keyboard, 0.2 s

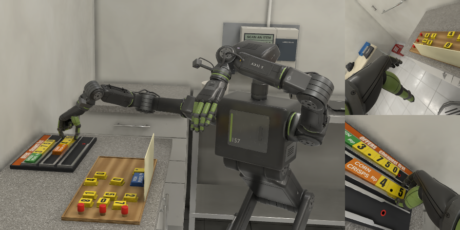R -407 636 1908, 1 100 -1, -99 1 11, 22, tips 15 21 124, 16 71 125, 7 45 63, -10 42 56, -22 42 51. L 112 433 1471, 0 100 0, 55 0 83, 96, tips 15 12 123, 21 -106 124, 4 -106 125, -13 -107 122, -28 -104 102. Base. Camera 671, 1 27 96, 100 -3 0

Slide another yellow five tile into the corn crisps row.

R> z4 thumb 0 -1 0 index 0 1 0 middle 0 0 1 ring 0 -1 1
